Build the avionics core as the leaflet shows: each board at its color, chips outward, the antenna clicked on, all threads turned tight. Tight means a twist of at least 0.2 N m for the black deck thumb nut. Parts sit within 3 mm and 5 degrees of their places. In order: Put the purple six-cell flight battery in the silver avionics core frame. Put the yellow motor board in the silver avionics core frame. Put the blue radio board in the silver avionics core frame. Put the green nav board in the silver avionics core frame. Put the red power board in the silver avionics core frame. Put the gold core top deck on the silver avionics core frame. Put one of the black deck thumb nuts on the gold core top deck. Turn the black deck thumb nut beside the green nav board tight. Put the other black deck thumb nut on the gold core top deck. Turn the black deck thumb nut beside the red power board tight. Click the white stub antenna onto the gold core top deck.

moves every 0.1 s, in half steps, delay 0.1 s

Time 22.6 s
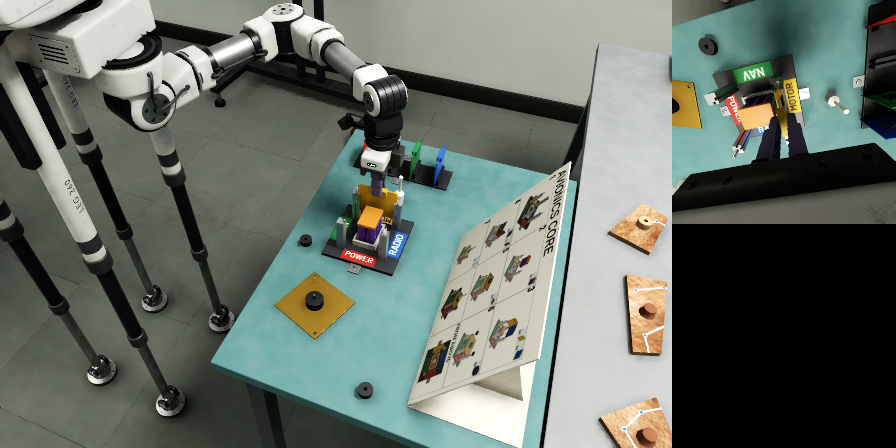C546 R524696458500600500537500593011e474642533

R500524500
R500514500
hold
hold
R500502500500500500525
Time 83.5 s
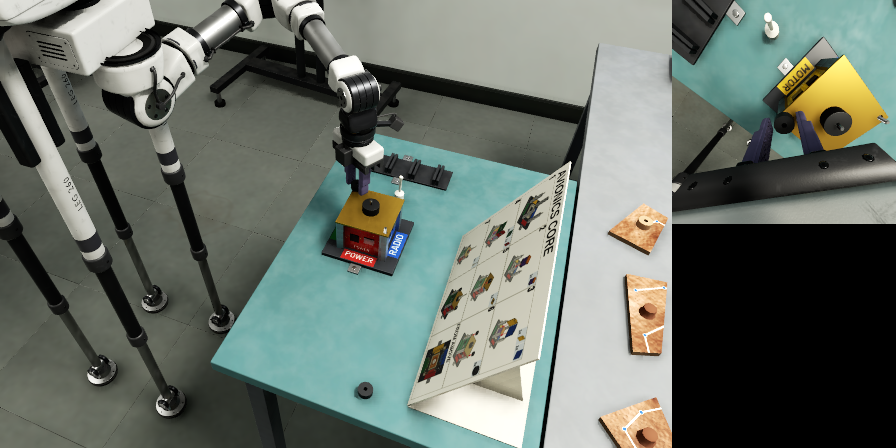C546 R513695463501600500575499433034e465620539

R500498500500430500500
R500500500500472500500
hold
hold
R500500500500502500466
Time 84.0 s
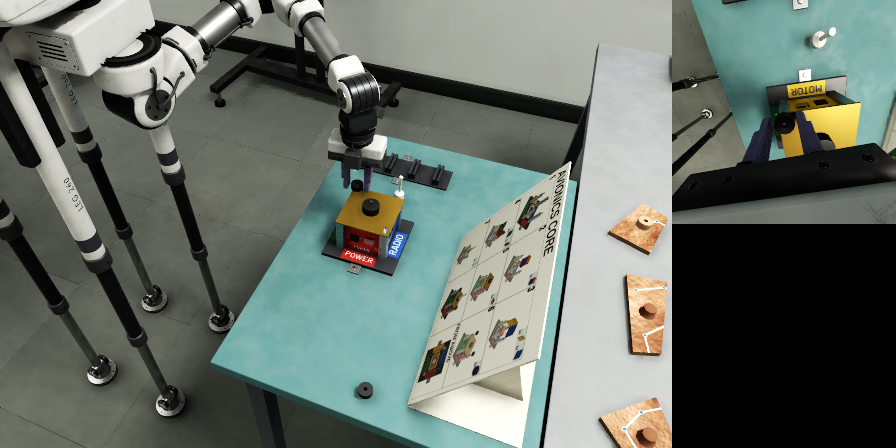C546 R513695463501600500595499470034e465618538

hold
hold
hold
hold
hold
R500500500500508500500
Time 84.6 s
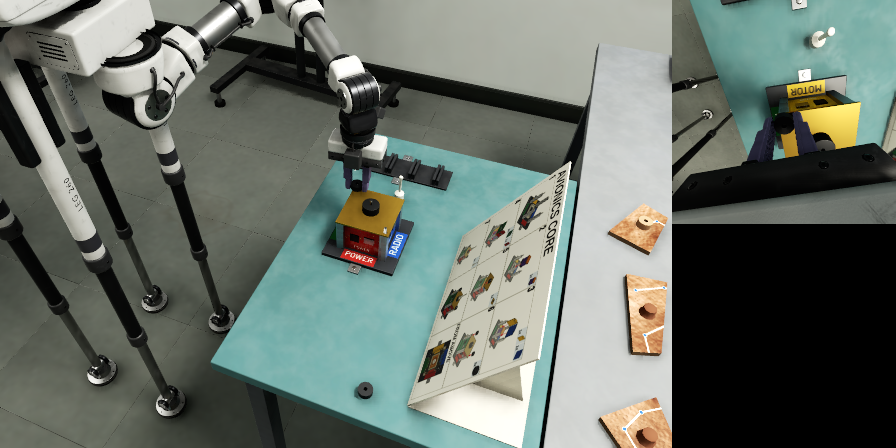C546 R513695463501600500595499470026e465618538

R500500500500548500500
R500500500500592500500
R500500500500614500500
R500500500500618500500
R500500500500620500500
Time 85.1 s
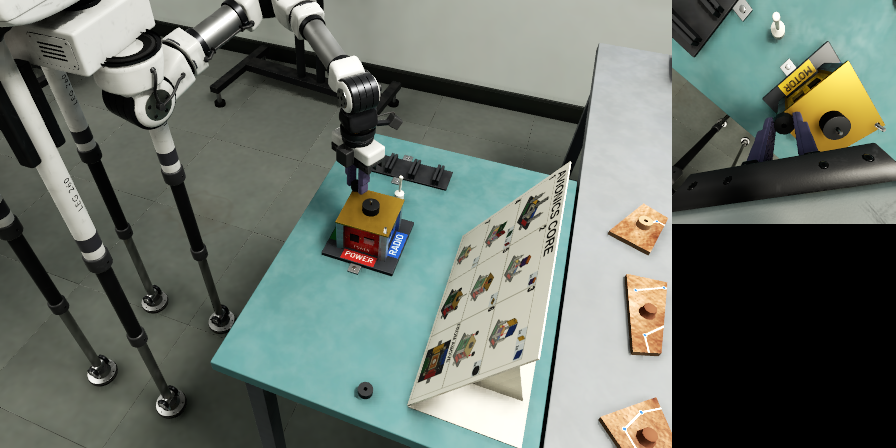C546 R513695463501600499547499412026e465622539

R499500498500620500500e501530510
R499500498500620500500
R499500498500620500500
R497500500500620500500
R498500501500618500500
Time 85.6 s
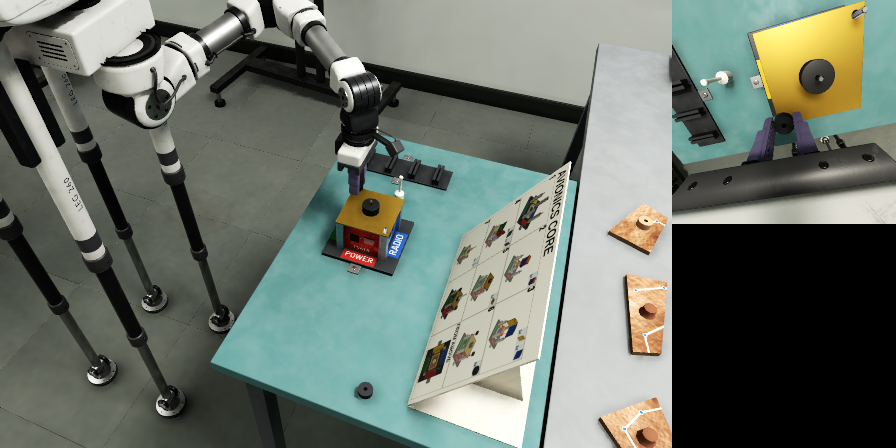C546 R513695463500600499443499418026e466629540

R498500501500618500500
R497500500500620500500
R497500500500620500500
R498500501500620500500
R498500501500620500500
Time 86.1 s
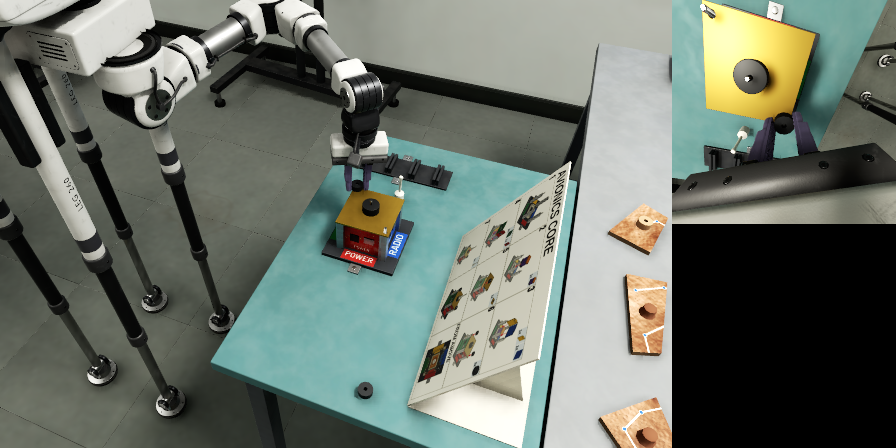C546 R513695463499600500401499513026e467632540

R498500501500620500500
R498500501500618500500
R498500501500618500500
R498500501500620500500
R498500501500620500500
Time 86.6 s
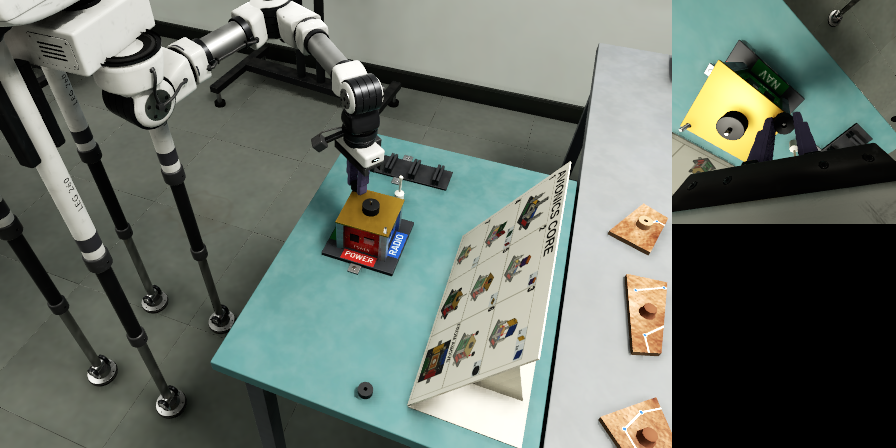C546 R513695463499600501466499594026e467635540

R498500501500620500500
R498500501500620500500e498516504
R500500500500620500500
R500500500500610500500
R500500500498570501500
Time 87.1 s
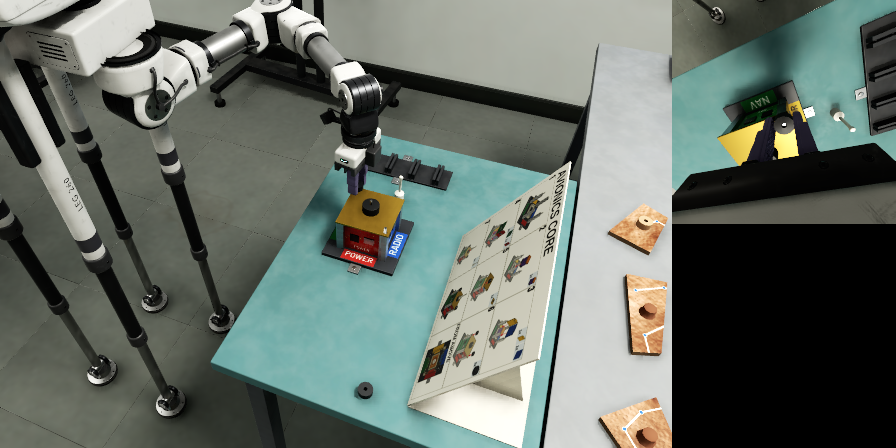C546 R513695463500600502566498575026e467638540

hold
R498498501500504500500
hold
hold
R500498500500500500510
R500498500500500500508
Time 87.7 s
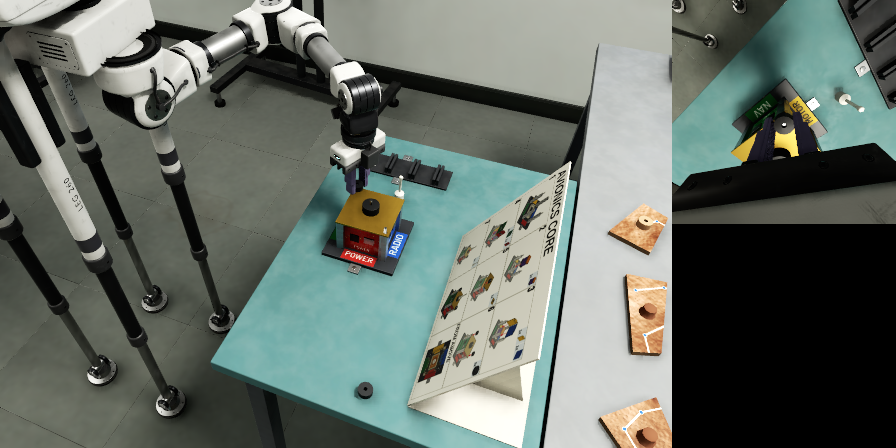C546 R513695463500600501575499567026e467638540

hold
hold
R500502500500492500500
R500502500500452500500
R500500500500408500500
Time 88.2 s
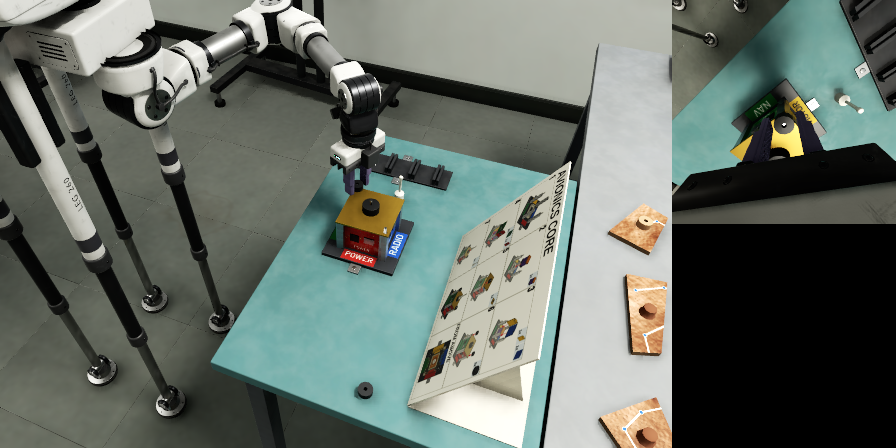C546 R513695463500600501564499576034e467638540

R500500500500386500500
R500500500498382501500
R499500498498382501500e498498501
R500500500500380500500
R500500500500380500500
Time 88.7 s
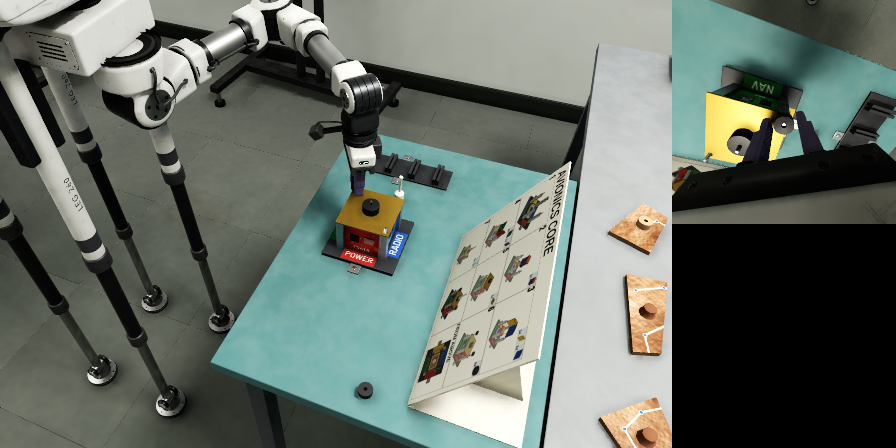C546 R513695463499600501464499593034e467636540

R500498500500382500500
R500500500500382500500
R500500500500382500500
R500500500500380500500e497494503
R500500500500380500500
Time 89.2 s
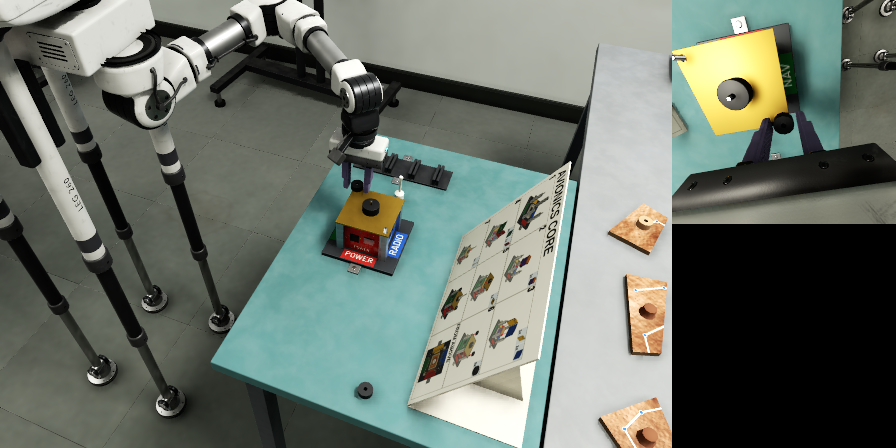C546 R513695463499600500401499511034e466633540

R500500500498382501500
R500500500500382500500
R500500500500382500500
R500500500500382500500
R500500500500380500500
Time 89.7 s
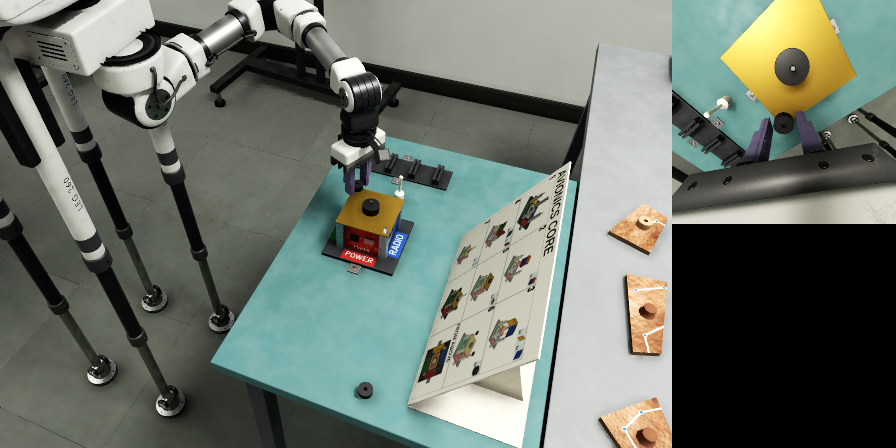C546 R513695463500600499444499417034e466628540

R500500500500380500500
R500500500500382500500e497488500
R500500500500382500500
R500500500500382500500
R500500500500380500500
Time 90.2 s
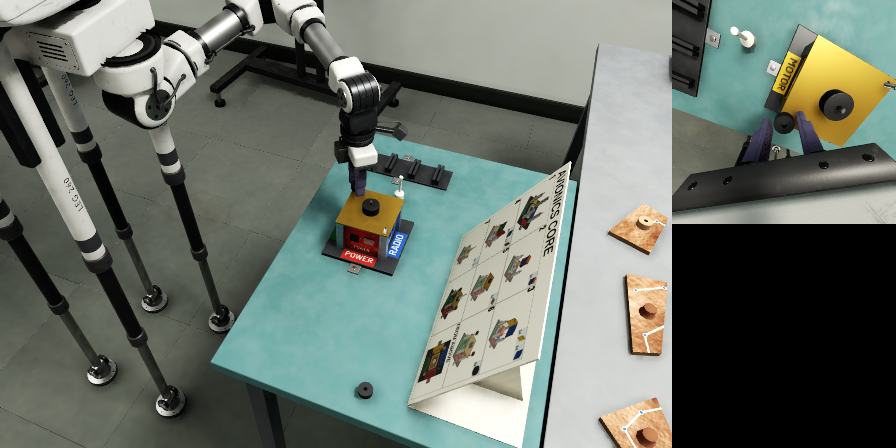C546 R513695463501600499548499412034e465624540

R500500500500380500500
R500500500500390500500
R500500500500430500500
R500498500500474500500
hold
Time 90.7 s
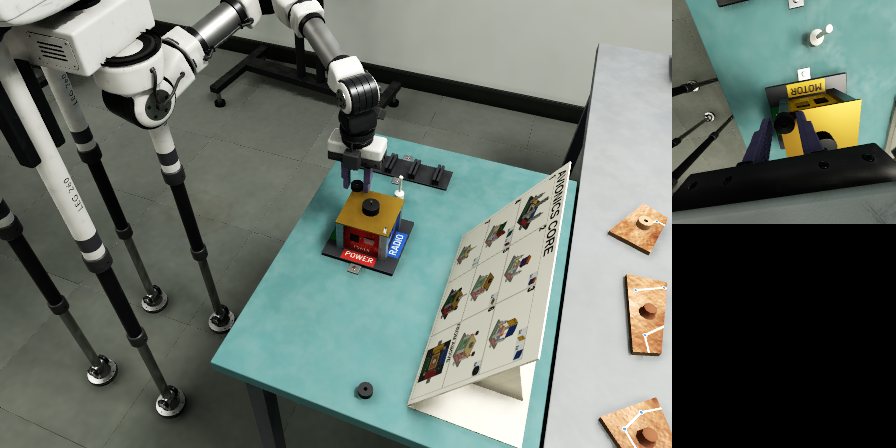C546 R513695463502600500595499469034e465619538

hold
R500500500500500500466
hold
hold
hold
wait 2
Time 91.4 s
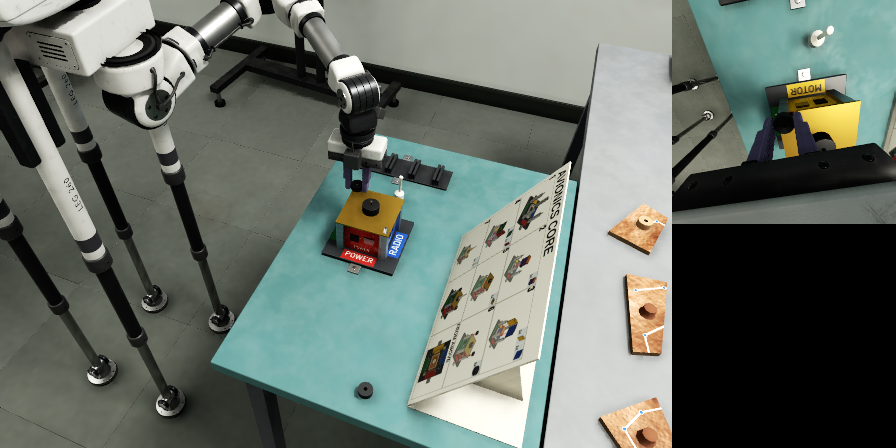C546 R513695463502600500595499469026e465619538

R500500500500508500500
R500500500500548500500
R500500500500592500500
R500502500500614500500e502530509
R500502500500618500500
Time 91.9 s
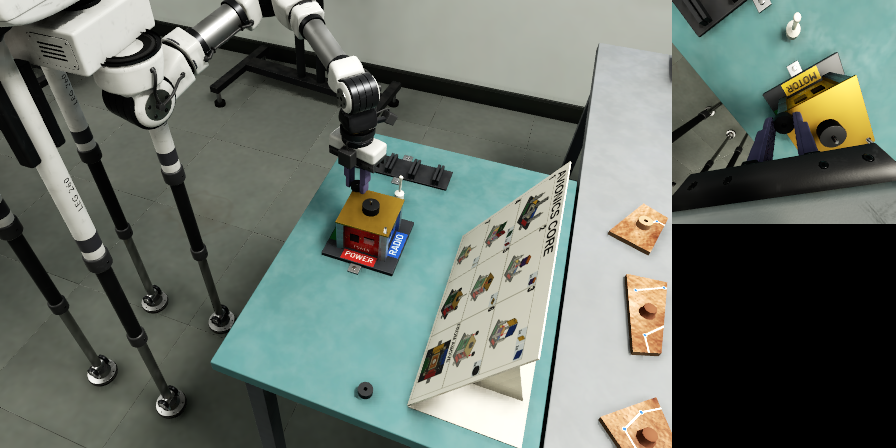C546 R513695463501600500564499423026e465622539

R500502500500620500500
R500502500500620500500
R500502500500618500500
R500502500500618500500
R500502500500620500500
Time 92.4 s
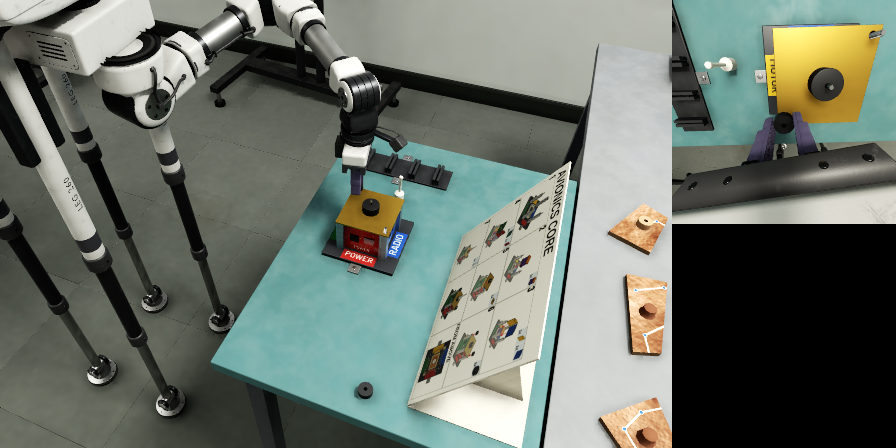C546 R513695463500600499461499408026e466628540

R499502498500620500500
R499502498500618500500
R499502498500618500500
R500502500500620500500
R498502501500620500500e503520500
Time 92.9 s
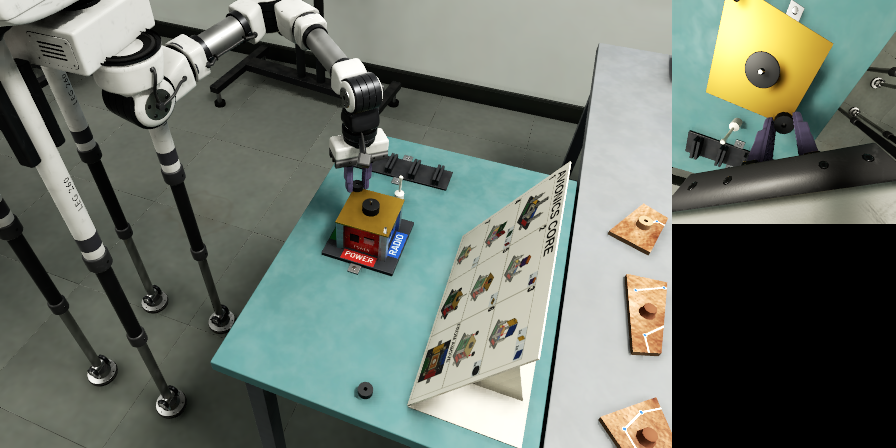C546 R513695463499600499400499492026e466632540

R498502501500618500500
R497502500500618500500
R497502500500620500500
R498502501500620500500
R498502501500620500500
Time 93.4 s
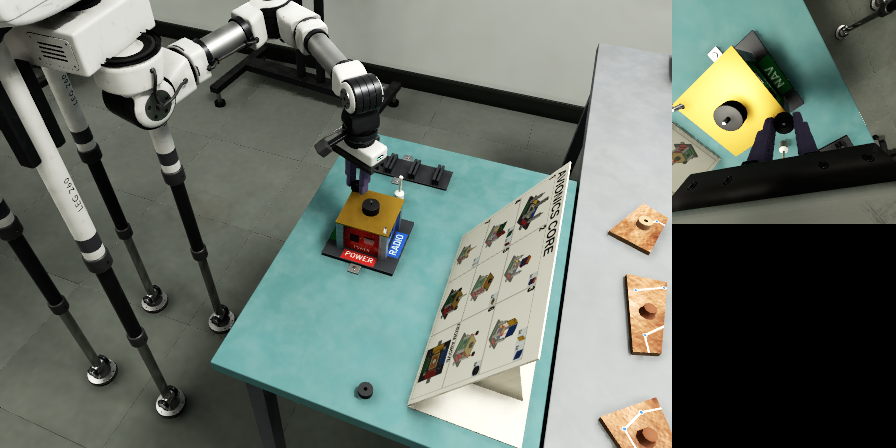C546 R513695463499600501447499585026e467635540

R498500501500618500500
R498500501500618500500
R498500501500620500500
R498500501500620500500
R498500501500610500500
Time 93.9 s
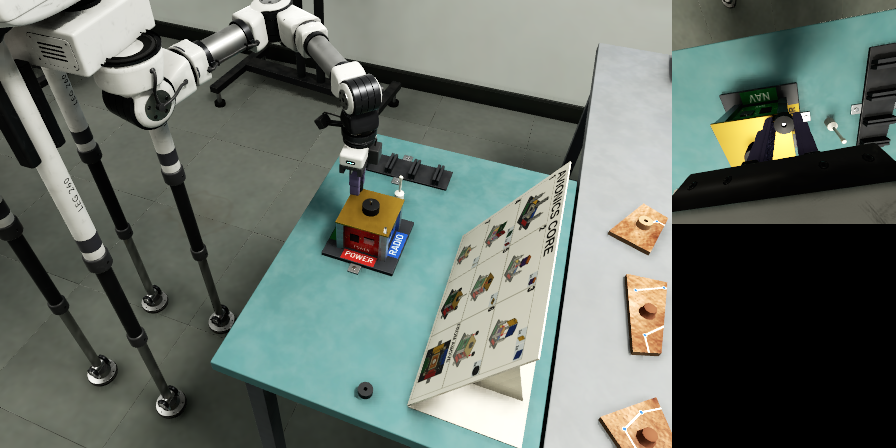C546 R513696463500600501551499586026e467637540

R498500501500570500500
R498500501500528500500
hold
hold
R498500501500498500510
R498500501500498500508
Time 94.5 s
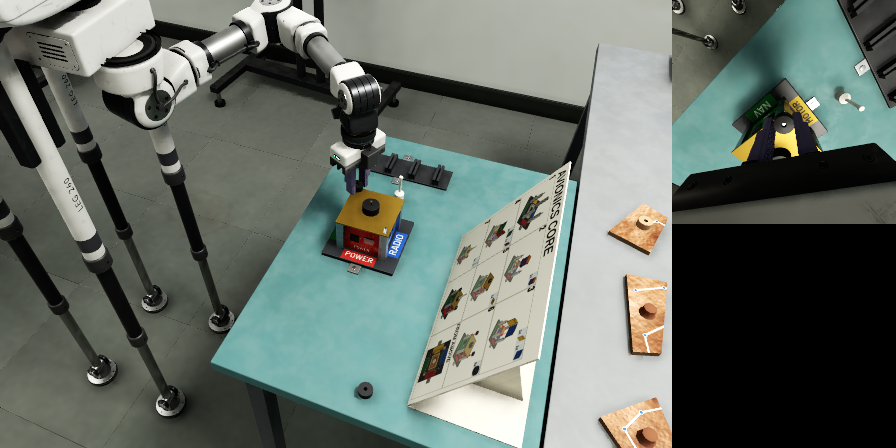C546 R513696463501600501575499566026e467638540

hold
hold
R500500500500492500500
R500500500500450500500e502504499
R500500500500406500500
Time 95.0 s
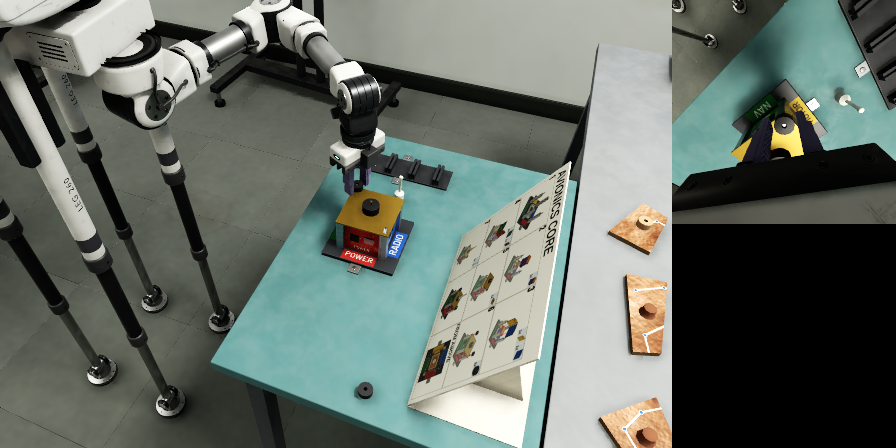C546 R513696463500600502571499571034e467638541

R500500500500384500500
R500500500500380500500
R499500498498380501500
R499500498498380501500
R500500500500378500500
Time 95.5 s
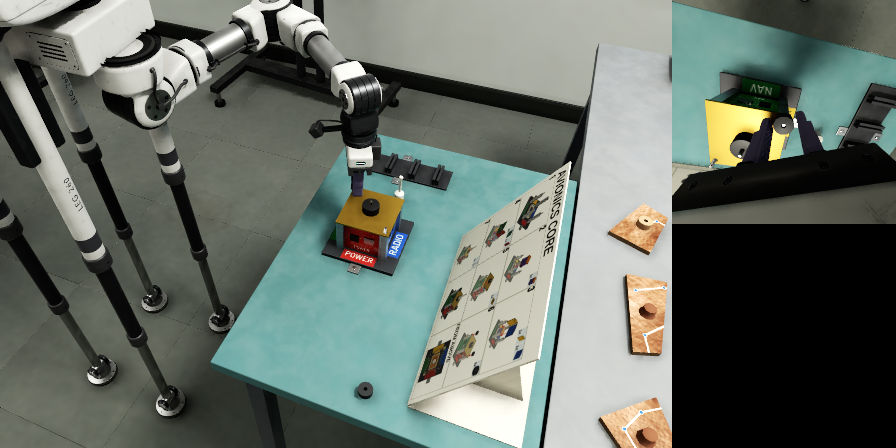C546 R513696463499600501473499596034e467636540

R501500502500378500500
R500500500500380500500e497496503
R500500500500380500500
R502500499500380500500
R500500500500380500500
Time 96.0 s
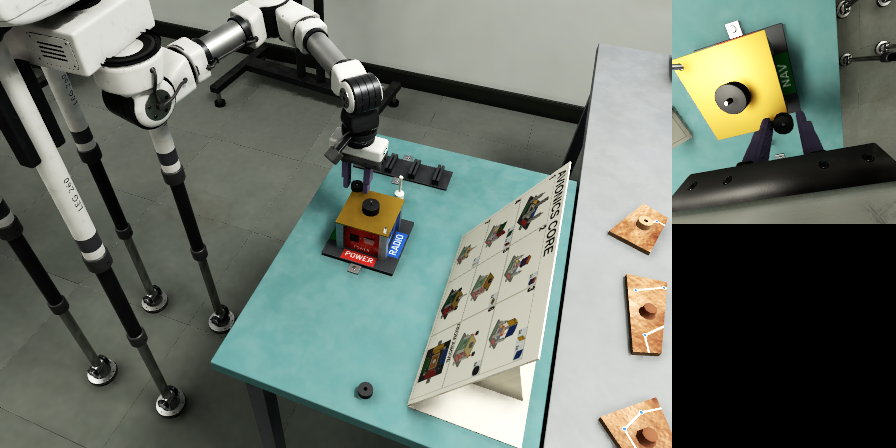C546 R513696463499600500402499519034e466633541

R500500500500378500500
R500500500500378500500
R500500500500380500500
R500500500500380500500e497486500
R500500500500380500500
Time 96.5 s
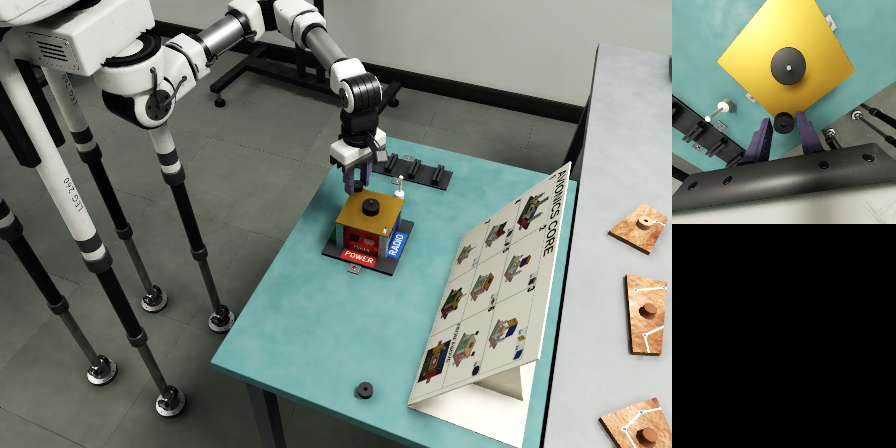C546 R513696463500600499439499420034e466628540

R500500500500380500500
R500500500500380500500
R500500500500378500500e499482496
R500500500500378500500
R500500500500380500500
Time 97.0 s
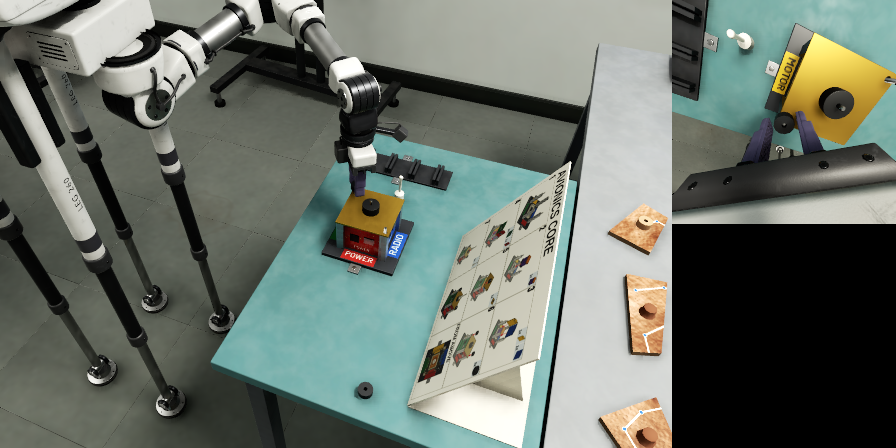C546 R513696463501600499544499410034e465623539

R500500500500380500500
R500500500500380500500e501478492
R500500500500380500500
R500500500500388500500
R500500500500428500500
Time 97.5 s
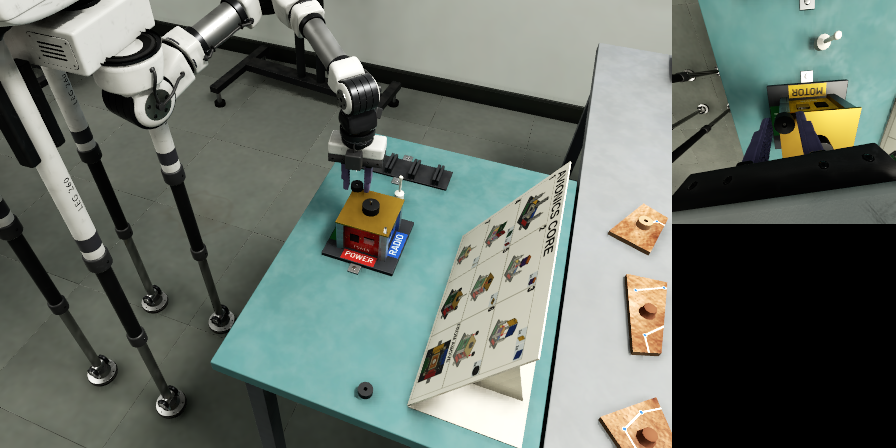C546 R513696463501600501600499499034e465617537

R500500500500472500500
hold
hold
R500498500500500500466
Re501508502
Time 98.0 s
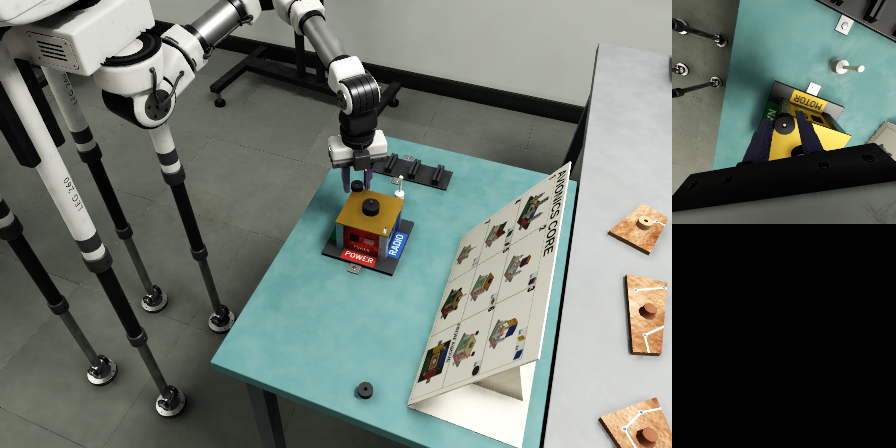C546 R513696463501600501598499521034e465616537

hold
hold
hold
hold
R500502500500508500500
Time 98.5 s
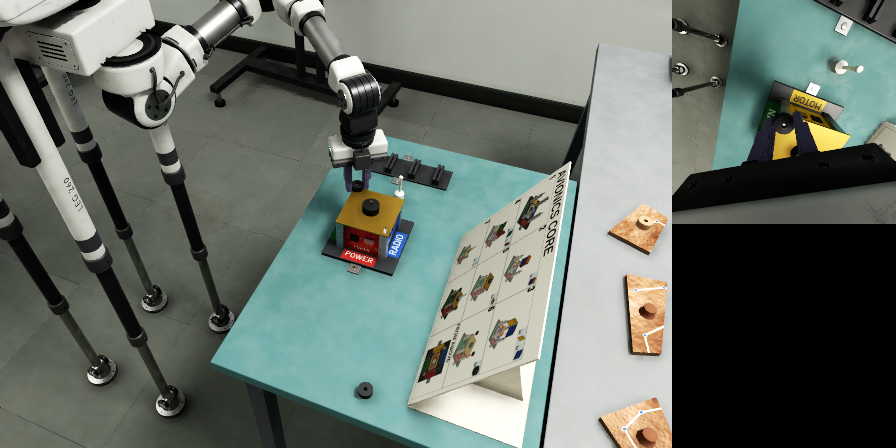C546 R513695463501600501598499521026e465617537

R500502500500548500500
R500502500500588500500
R500502500500608500500
R499502498500614500500
R499500498500616500500
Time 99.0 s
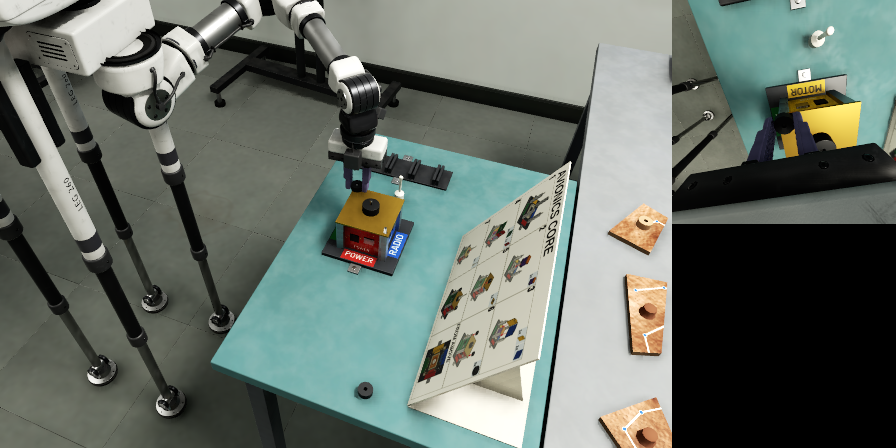C546 R513695463501600500586499450026e465621539

R499500498500614500500
R499500498500614500500
R499500498500614500500
R497500500500614500500
R497500500500614500500e501528507
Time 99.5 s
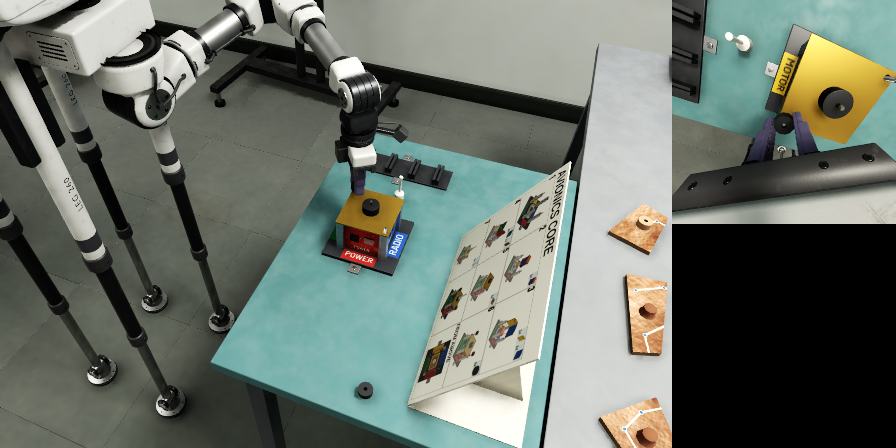C546 R513696463501600499500499400026e465626540

R497500500500614500500
R497500500500614500500
R497500500500616500500
R497500500500616500500
R497500500500614500500
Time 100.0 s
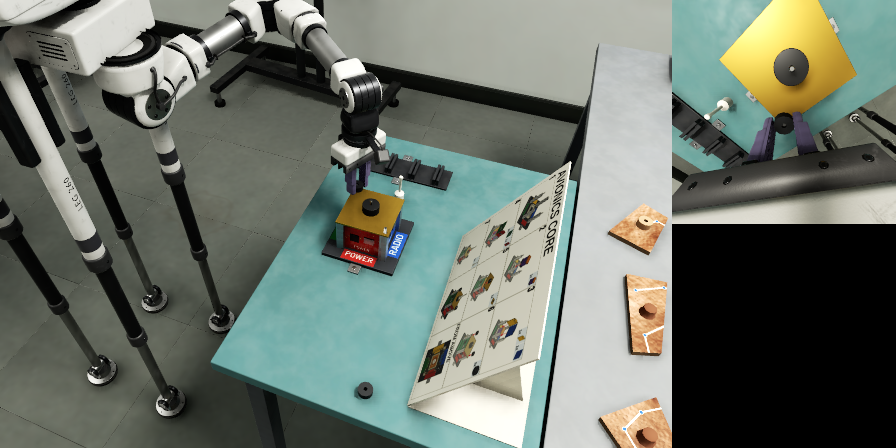C546 R513696463500600499414499450026e466631541

R498500501500614500500
R498500501500614500500
R498500501500614500500
R498500501500614500500
R498500501500614500500
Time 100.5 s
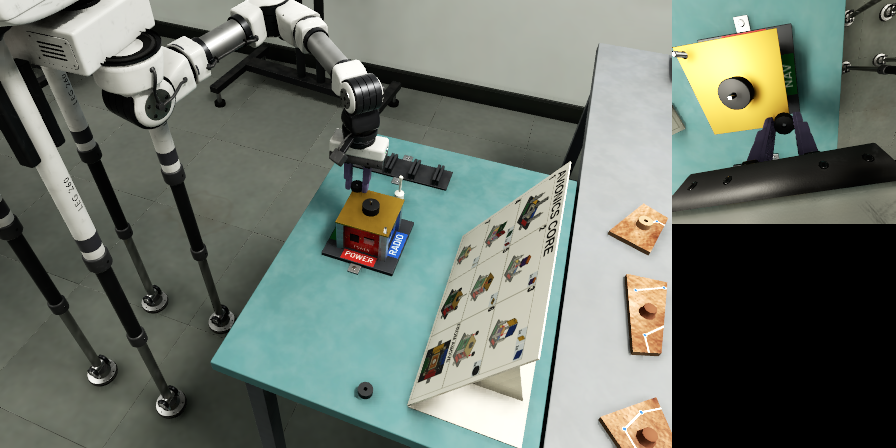C546 R513696463498600500413499549026e467634540

R498500501500614500500
R498500501500610500500
R498500501500594500500
R498500501500578500500
R500500500500570500500e500516503
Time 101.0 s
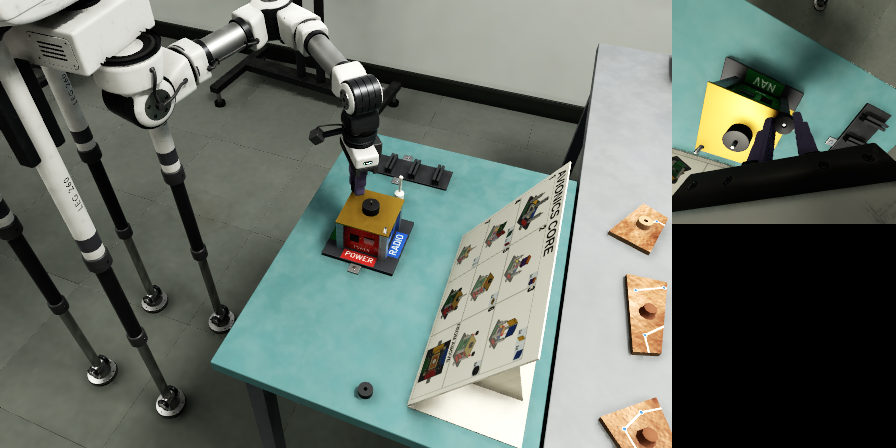C546 R513696463499600501484499599026e467636540

R500500500500568500500
R500500500500568500500
R500500500500564500500
R500500500500542500500
hold
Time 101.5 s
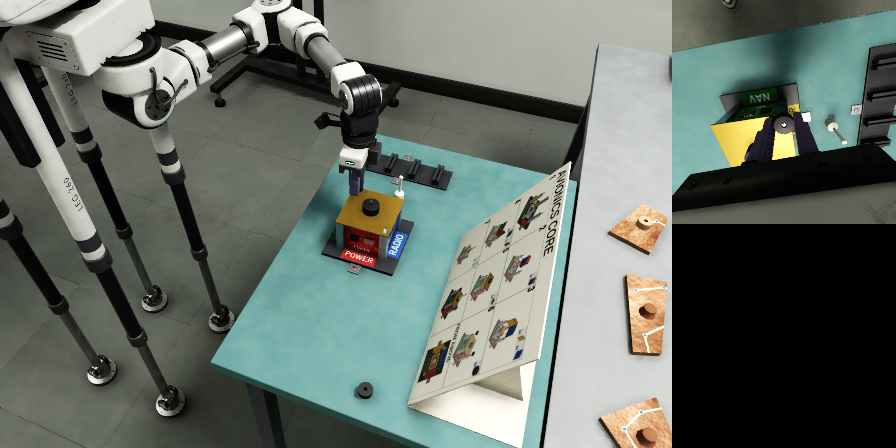C546 R513696463500600501536499593026e467638540

R500500500500504500500
hold
R500500500500502500525
hold
hold
hold
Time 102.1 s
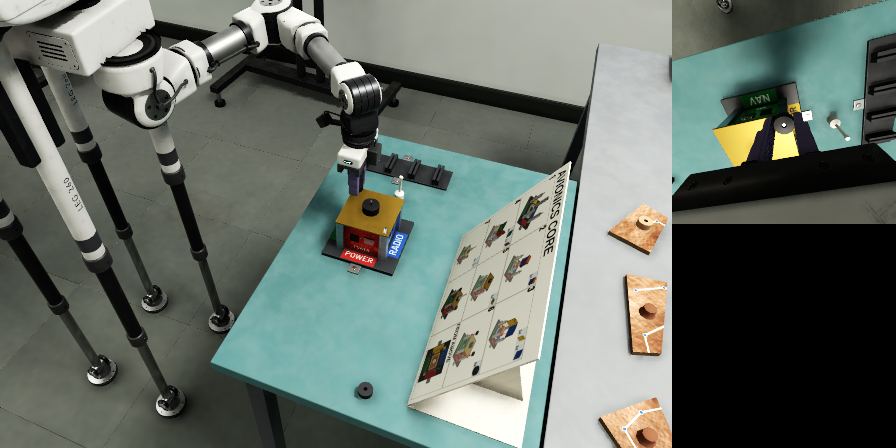C546 R513696463500600501538499593041e467638540

hold
hold
R500498500
R500486500
R500470500
R500458497500496500500
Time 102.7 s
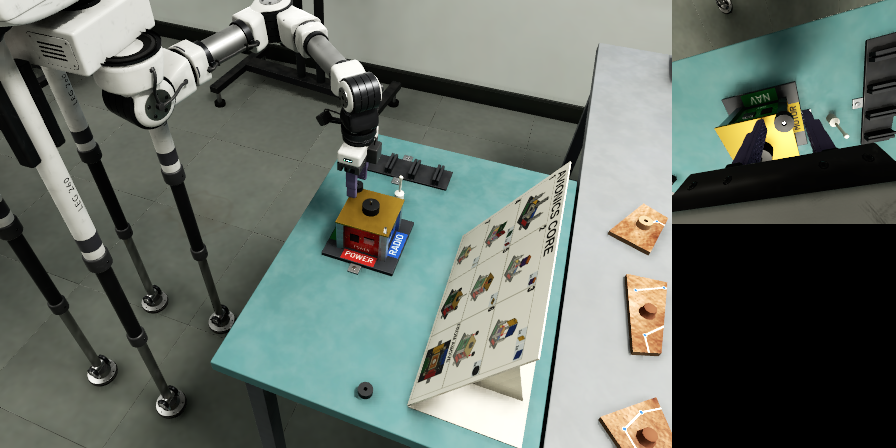C546 R513693463500600501538499592051e467637540

R501454489500490500500
R500468466500470500500
R501486439500448500500
R499498412500426500500
R499500393500408500500
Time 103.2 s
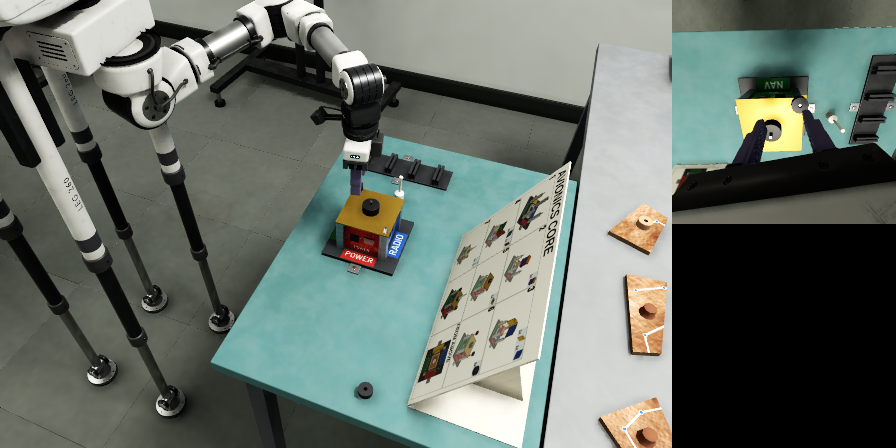C546 R513686451500600501503499600051e475631532

R500500385498400501500
R500500382498398501500
R500500382499398498500
R500500382499398498500
R500500382499398498500
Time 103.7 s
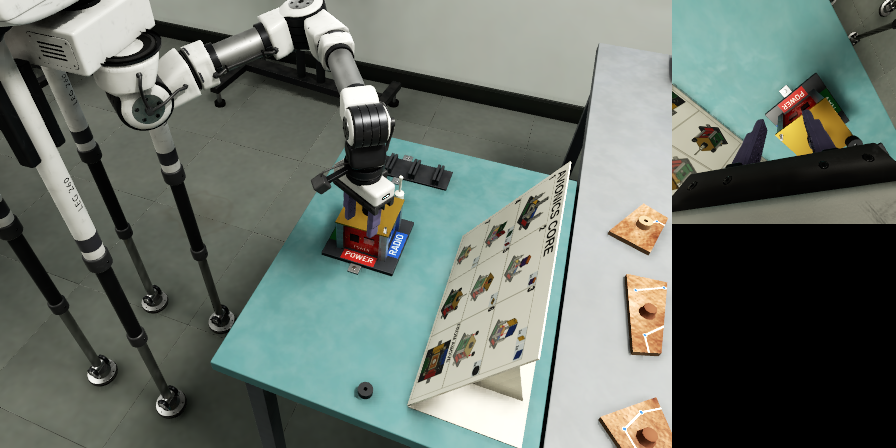C546 R514686420499600500422499562051e489625507

R502500384499398498500
R502498384499398498500
R500500385499398498500
R500506382499398498500
R500520382500398500500
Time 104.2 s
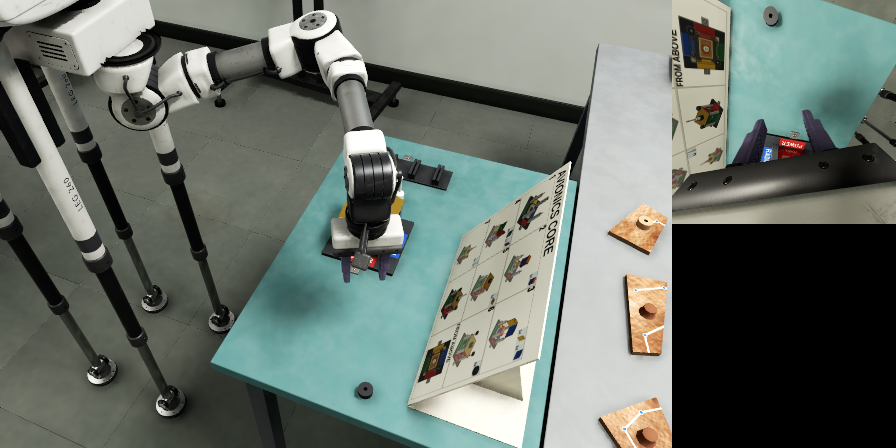C546 R514686389500600500404500474051e495621477

R502544384500400500500
R502570387499402498500
R503590401500412497500
R501594421502430499500
R503578451499456498500
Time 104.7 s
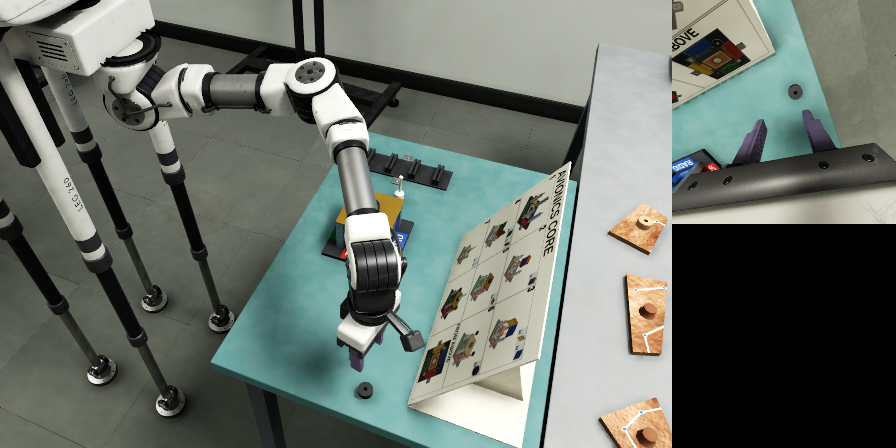C546 R515704361500600501453501412051e493631447

R502556477499478498500
R503534495499490498500
R500520497
R500510500
hold
